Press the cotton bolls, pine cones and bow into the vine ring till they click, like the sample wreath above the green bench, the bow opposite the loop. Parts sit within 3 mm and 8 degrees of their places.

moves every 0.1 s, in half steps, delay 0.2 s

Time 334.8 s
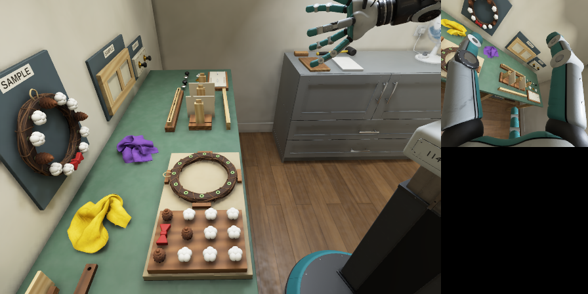C539 R563538428408529527532515594158t500410647i585472647m553573647r447573647l415472647e640455335

hold
B504497500
B515489500
B527480500
B534476500
B531478500
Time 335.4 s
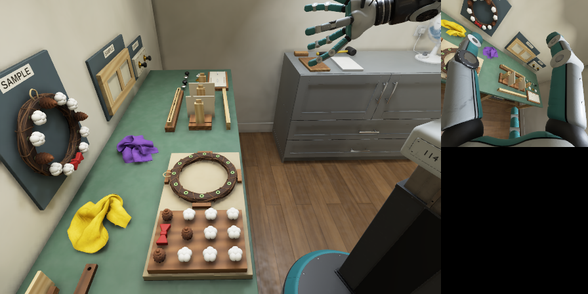C539 R561537428408528527532515594158t500410647i585472647m553573647r447573647l415472647e638455336

R500500500 B520485501
hold
hold
hold
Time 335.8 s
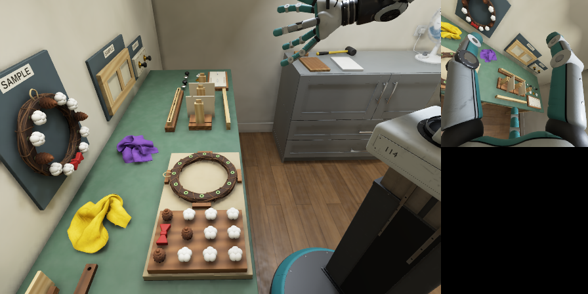C539 R543538432408530526532515594158t500410647i585472647m553573647r447573647l415472647e623455339

hold
hold
hold
hold
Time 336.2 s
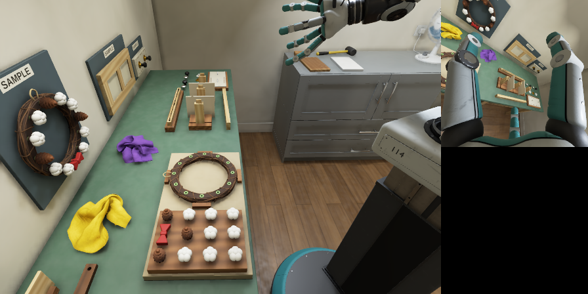C539 R547538431408529526532515594158t500410647i585472647m553573647r447573647l415472647e623455339

hold
hold
R480504484507490497500t500503500i497501500m498498500r502498500l503501500
R458508469514478493500t500506500i494502500m496495500r504495500l506502500
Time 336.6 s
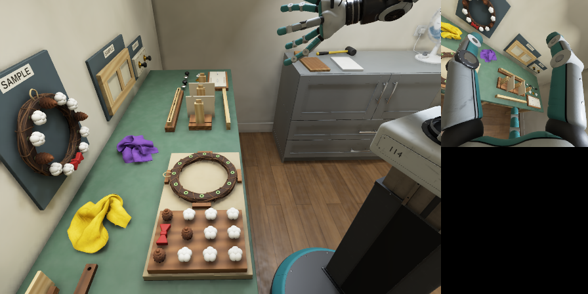C539 R546538432408529526532515594158t500410647i585472647m553573647r447573647l415472647e623455339

R439512454520468492500t500509500i491503500m495492500r505492500l509503500
R433512442524462492500t500511500i490503500m494491500r506491500l510503500
R433514435526458494500t500509500i490503500m494491500r506491500l510503500
R435514432526458494500t500507500i490503500m494491500r506491500l510503500
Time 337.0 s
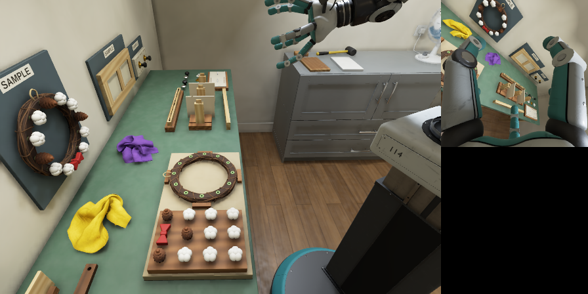C539 R536540424406531514515503599148t500418647i578475647m548566647r452566647l422475647e623455342

R439516429525458495500t500505500i490503500m493491500r506491500l510503500
R441516426527456496500t500505500i496501500m498497500r502497500l504501500
R445516424527456499500t500506500i496501500m497497500r503497500l504501500
R450516425526458501500t500501500i499501500m499499500r501499500l501501500
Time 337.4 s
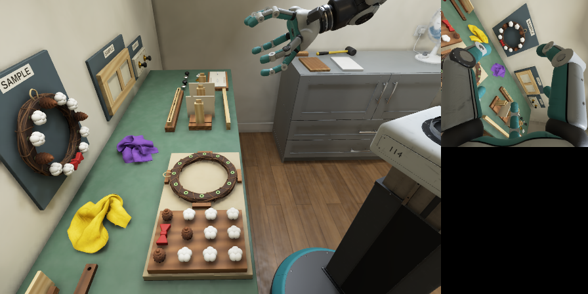C539 R523543408407535491484483597124t500427647i566478647m541555647r459556647l434478647e620455347

R458516430522462503500t500505501i485505500m490487500r510487500l515505500
R467514439518468502500t500498500i500501500m500500499r500500499l500501500
R477508455513476502500t500502500i500500499m500501500r500500499l500500499
R487504469509484501500t500502499
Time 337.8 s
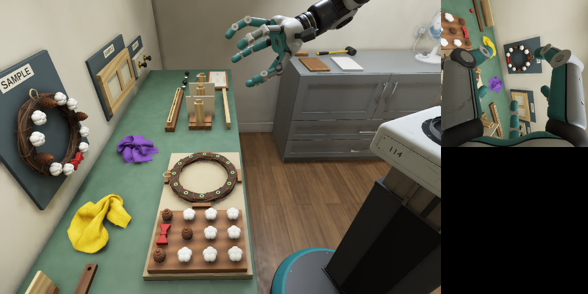C539 R513547392412537471458466584111t500432647i559481647m536549647r464550647l441481647e616455352

R496502485r499502500
R501500496500498500500i501500500l499500500
hold
hold
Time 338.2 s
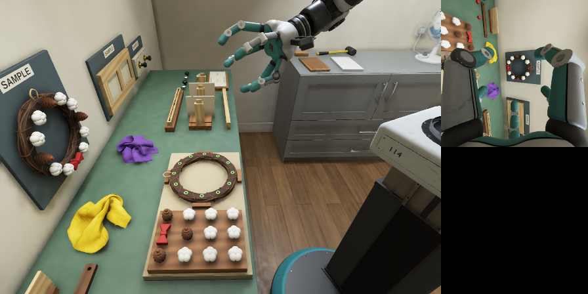C539 R510548387415539464450461578115t500434647i562480646m538553647r462553646l438480646e614455353

R499522484501492491500t500502500i498501500m500499499r501498500l502501500
R496548466502484479500t500506500i494502500m498496499r503495500l506502500
R497568454505478472500t500509500i491503500m496494500r505493500l509503500
R501578450506476466500t500510500i489503500m494492500r506491500l511503500
R507584447512472462500t500508500i489503500m493491500r507491500l511503500
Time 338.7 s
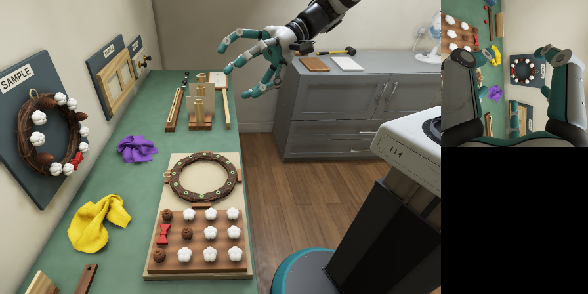C539 R510553383420545460443465574112t500436647i561481646m537552646r463551646l439481646e612456355

R511584449514470461500t500507500i489503500m493490500r507490500l511503500
R514582451519468462500t500508500i489504500m493490500r507490500l511504500
R515578457523468463500t500509500i489504500m493490500r507490500l511504500
R516570462528466463500t500511500i489504500m493490500r507491500l511504500
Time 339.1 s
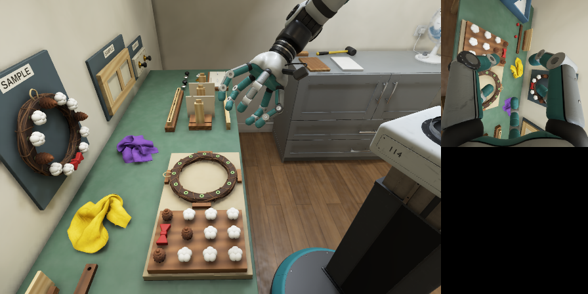C539 R512571372444566450422478559088t500447647i548484646m531542646r470541647l452484646e604458359

R514564469530466467500t500511500i489503500m493490500r507491500l511503500
R508560474534466472500t500511500i489503500m493490500r507491500l511503500
R502558479535464478500t500511500i495501500m497496500r503496500l505501500
R495560482537462482500t500505500i495502500m497496500r503496500l505502500
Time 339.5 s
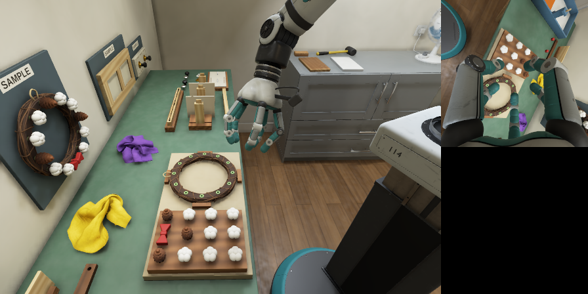C539 R516588364476586455406492534062t500459647i536489647m522531647r478530647l464489647e594460359

R486564481538460487500t500505500m498497500
R476574479537460496500t500506497i490503496m493491496r506491496l510503496
R473584476533462501500t500501500i499500500m499499500r501499500l501500500
R473584476526468501500t500504499i495502498m497496498r503496498l505502498
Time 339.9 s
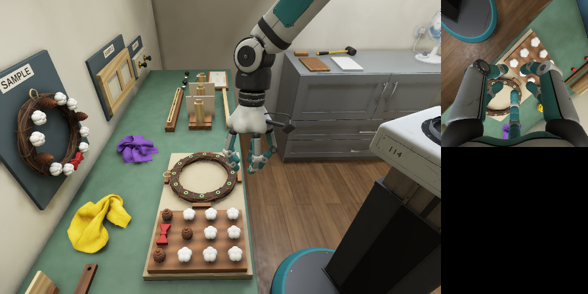C539 R515601360498597477400500506046t500469647i529491647m518525647r482525647l471491647e582465356

R476576479519474504500t500508497i490504495m494491495r506491495l510504495
R484558484512482503500t500499501i501500501m501501501r499501501l499500501
R491538489508488503500i505498502m503504502r497504502l495498502
R496520495i508497504r495507504l492497504
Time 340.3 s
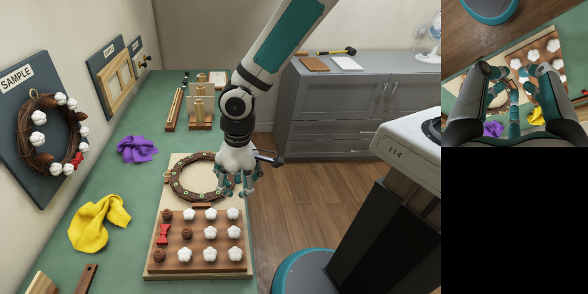C539 R509619356501600496402501482033t500474645i522493644m514519644r486519644l478493644e567474351

R501508498t500498501
hold
hold
hold
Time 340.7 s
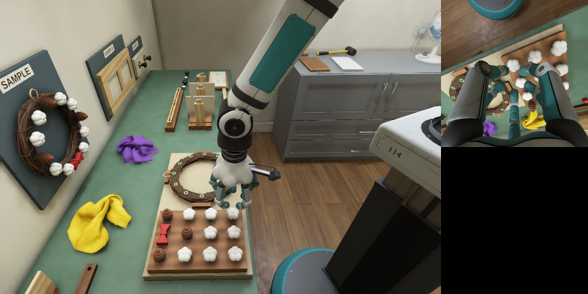C539 R507625354500600500403500476041t500471647i527491646m516522646r483523646l473491646e563477350

hold
hold
R503498502
hold
R503498502
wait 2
R502524501
R502550501
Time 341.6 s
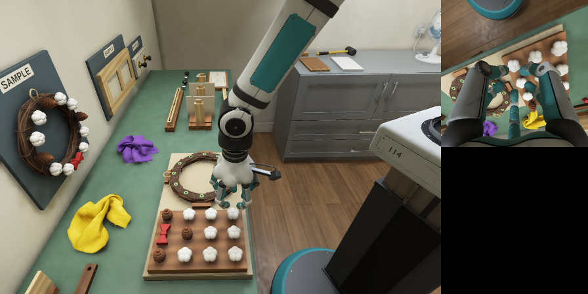C539 R508625354500600500403500477042t500471647i527491647m517523646r483523647l473491647e563477350

R501568503
R501570503
R503556502
R503536502t500502500i498501500m500500501r501499500l502500500
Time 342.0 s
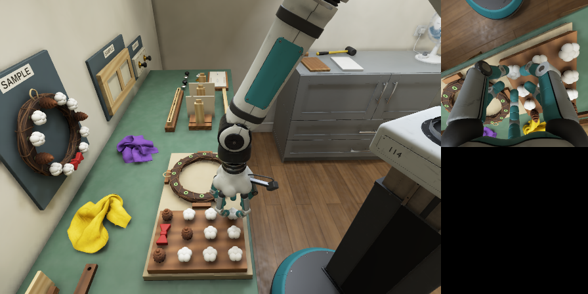C539 R507636355501600500403501477042t500471647i527491647m517523646r483523647l473491647e557483350

R502516501t500506500i495502500m498497501r503496500l505502500
hold
R503500499t500506500i495501500m497495500r503496500l505502500
Rt500506500i499500500m496495500r503496500l505502500
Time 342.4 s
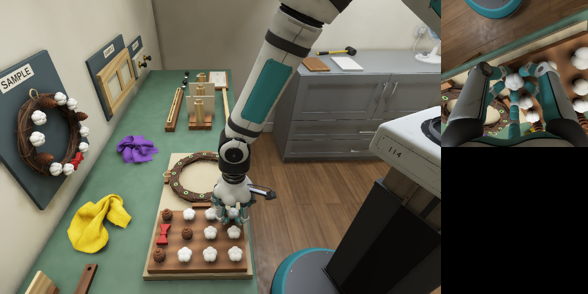C539 R507643355500600500403500477037t500474647i525492647m516522647r484521647l475492647e552489351

Rt500502499i498500499m499498499r501499499l502500499
Rt500508496i489503495m493491495r507491495l511503495
R502496501t500514492i480506489m488483488r512483489l520506489
R502478501t500519489i474508484m484478483r516478484l526508484
R502456501i475508485m484479484
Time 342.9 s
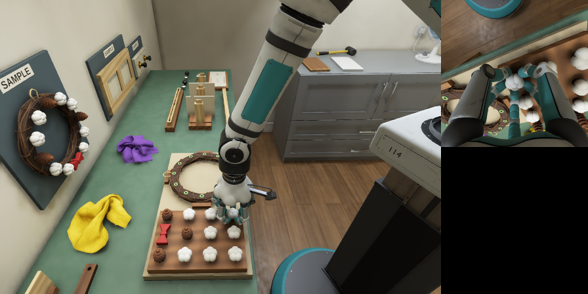C539 R508643355500600500403500477031t500477647i523493647m514519647r486520647l478493647e552489351

R502432511m485479485l524508485
R501420527i476508486r515479485
R501430556
R499452584
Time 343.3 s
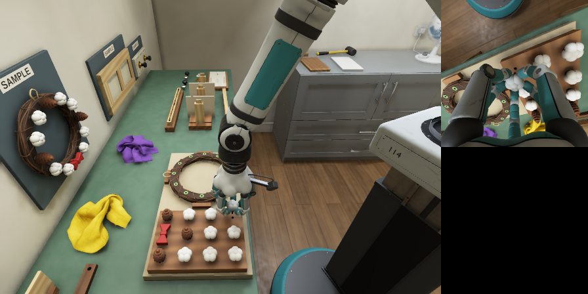C539 R508633356500600500403500477030t500478646i522493646m513519646r486519646l478493646e557483351

R496478601
R497496604
R497518593
R499534577
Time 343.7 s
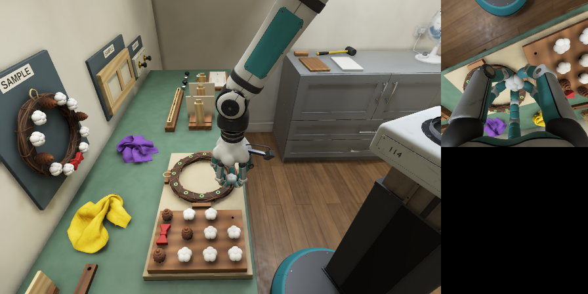C539 R507624374500600499403500477030t500478646i522493646m513519646r486519646l478493646e563478359

R501542549
R503538521
R502526504
R503512499
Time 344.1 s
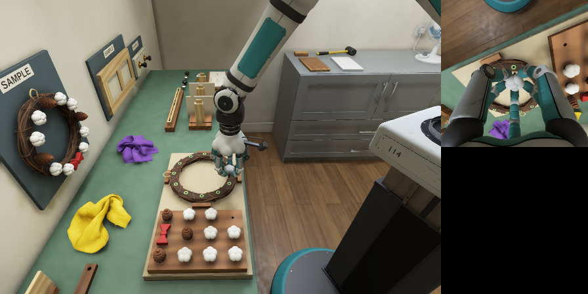C539 R506632388501600499403501477030t500478646i522493646m513519646r486519646l478493646e560484368

Ri477508486m486479485r514478485l524509485
hold
hold
hold
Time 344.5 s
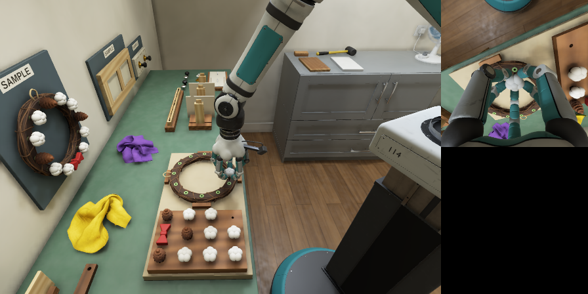C539 R506635388500600500403500477030t500478646i522493646m513519646r486519646l478493646e558486369

hold
R501506498
R501516498
R501526498
R503532499
R503540499
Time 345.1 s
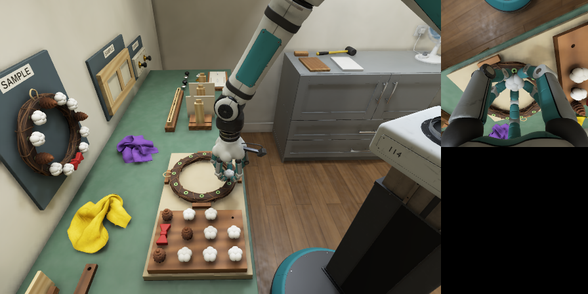C539 R506637388500600500403500477030t500478646i522493646m513519646r486519646l478493646e557488369

R503542499
R501528498
Ri476508486m485480486r515480486l524508486
R500504500
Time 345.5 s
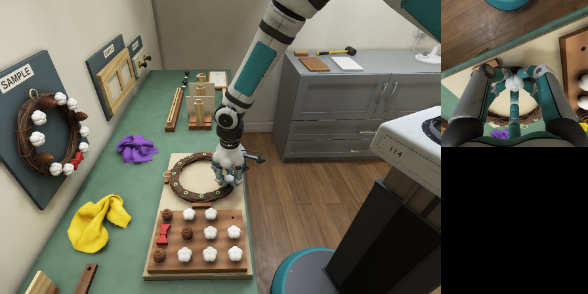C539 R506643388500600500403500477029t500478646i522493646m514518646r487518646l479493646e554492370

R500486500
R500482500
R503484499
hold
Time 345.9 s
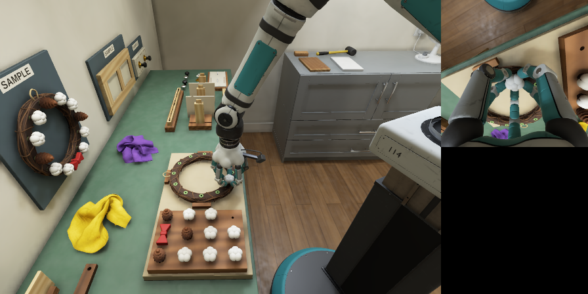C539 R506642388501600500403501477030t500478646i522493646m513519646r487519646l479493646e554492370

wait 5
R501496498
hold
R503496499
R503496499
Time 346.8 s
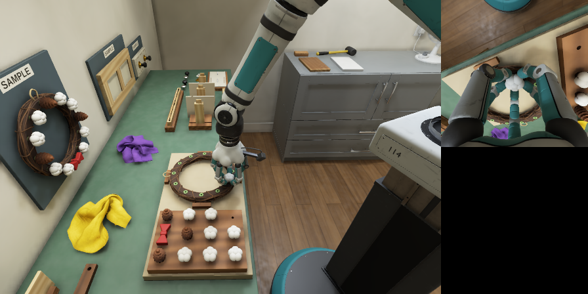C539 R506640388501600500403501477030t500478646i522493646m513519646r486519646l479493646e555490370

hold
Rt500517491m485478485r515479485l524508485
R503502499
R503510499
R503512499t500509496i487504494m492489493r508489493l513505493
Rt500501500i499500500m499500500r500500501l501500500
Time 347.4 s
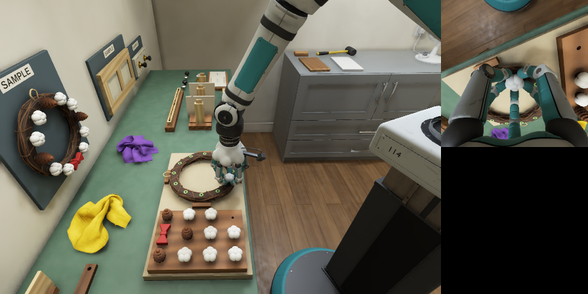C539 R506641388501600500403501477030t500478646i522493646m513519646r486519646l479493646e555490370

Rt500499500i501500500m500501500r500501500l499500500
Rr500501500
Rt500500499i500500499m500500499r500500499l500500499
Rt500499499i500500499m500500499r499500499l499500499
Rt500496499i504499499m503503499r497503499l495499499
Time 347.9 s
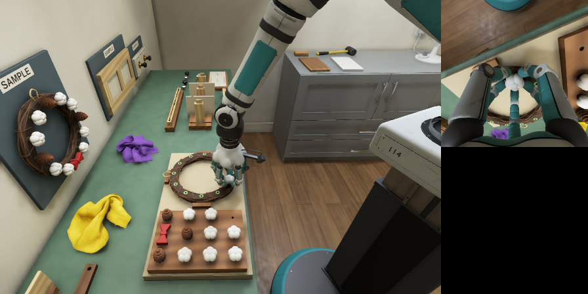C539 R506642388500600500403500477034t500476647i524492646m514521647r485521647l477492647e554492370

Rt500494500i505498500m503504500r497504500l495498500
Rt500496500l496499500
Rt500498501i502499501m501502501r499502501
R501488498
R501468498
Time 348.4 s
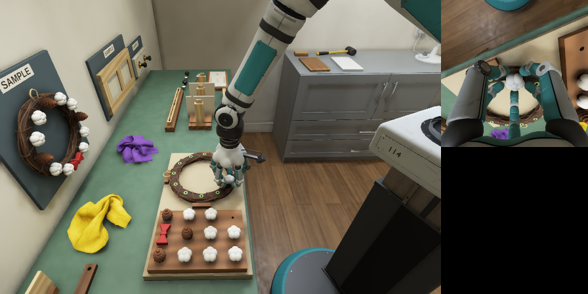C539 R506642388500600500403500477043t500471646i528491646m517524646r483524646l472491646e554492370

R498444496m500499500
R492422490
R479418474t500501499i499501499m499498499r501498499
R458430452t500501500i499500500m500499500r501499500l501500501
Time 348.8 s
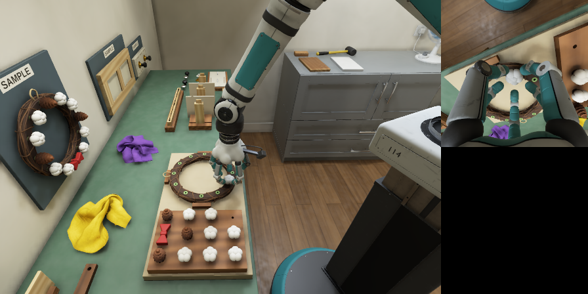C539 R506636388500600500403500477044t500470647i528491647m517525647r482525647l472491646e557487369

R441454433
R434478423
R430494421
R428498422
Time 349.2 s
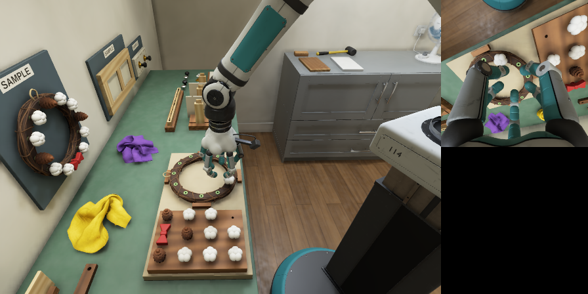C539 R497622379500600500403500477042t500471647i528491646m517523647r483524647l472491647e560481361

R434502426
R445506436
R459510453
R474514470
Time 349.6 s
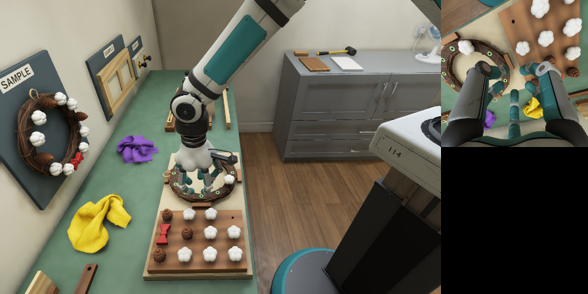C539 R482622362501600500403501477042t500471647i528491647m517523647r483524647l472491647e554487353

R489512485
hold
hold
hold
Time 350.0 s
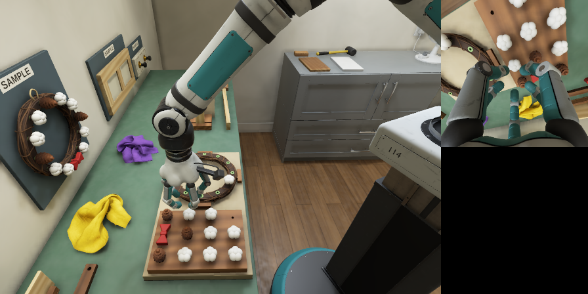C539 R475625355501600500403501477042t500471647i528491647m517523647r483524647l472491647e549492350

hold
hold
R501500503
hold
hold
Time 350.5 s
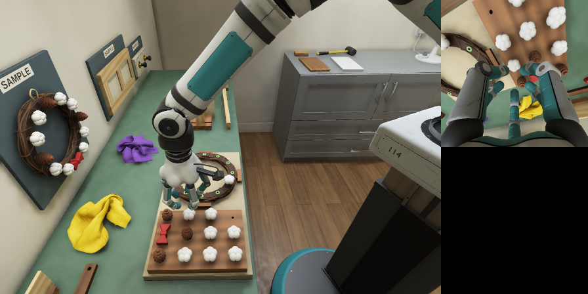C539 R475625354500600500403500477042t500471647i528491647m517523647r483524647l472491647e550492350

hold
R503524499
R504550501501498503500
R504570501
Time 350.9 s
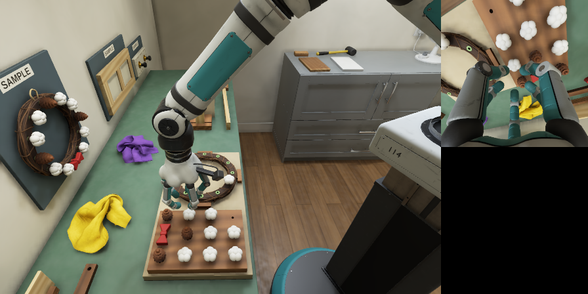C539 R475625355500600500403500477042t500471647i528491647m517523647r483524647l472491647e549492350

R502572501
R502558501
R502534501t500502500i499501500m499499500r501498500l502501500
R503514499t500505500i496502500m497496500r503495500l506502500
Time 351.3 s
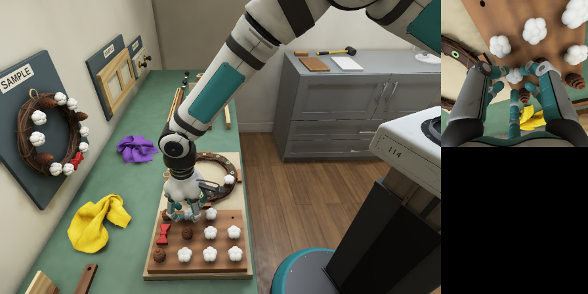C539 R475640355500600500403500476042t500471647i528491647m517523647r483524647l472491647e544500350

R503504499t500505500
Rt500505500i495502500m497496500r504495500l506502500
Rt500505500i495501500m496496500r504495500l506502500
Rt500503498i496501498m497496498r503496497l505502497
